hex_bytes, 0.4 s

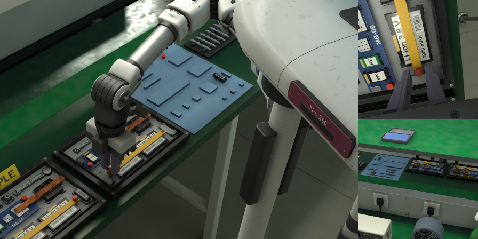R -86 1000 940, -1 100 0, 78 1 -63, 21. Base. Camera 1040, 5 67 74, 100 -7 0

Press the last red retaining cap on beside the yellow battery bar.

A5C6E46FD8068039C8CF5800800800
